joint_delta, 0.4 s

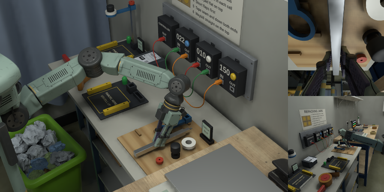R joints 14 106 105 67 48 97 -58, 566 -428 48, -39 14 -91, -34 -94 0, 19. Torso joints 609. Camera -363 -1208 1165, 60 54 -60, 64 -77 -6

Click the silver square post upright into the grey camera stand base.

R371563418652583459463488 T499
